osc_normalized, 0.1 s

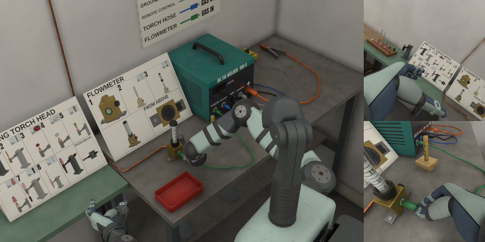R 607 -267 36, 73 8 -68, -18 -93 -31, 0, tips 13 30 105, 14 44 106, 6 37 56, -8 35 50. L 490 202 296, 51 -83 -23, -83 -54 13, 81, tips 13 10 103, 18 -89 104, 3 -89 105, -11 -90 102. Base. Camera -272 686 1322, 52 -56 -65, -76 -65 -6

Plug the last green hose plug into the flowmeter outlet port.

[0.006, 0.000, -0.001, -0.002, 0.005, -0.004, 1.00, 0.000, 0.008, -0.004, 0.000, -0.013, -0.005, 0.000, 0.000, 0.000, 0.000, 0.000, 0.000, -0.002, 0.001, 0.001, 0.000, 0.000, 0.000, -1.00, 0.000, 0.000, 0.000, 0.000, 0.000, 0.000, 0.000, 0.000, 0.000, 0.000, 0.000, 0.000, 0.000, 0.000, 0.000]
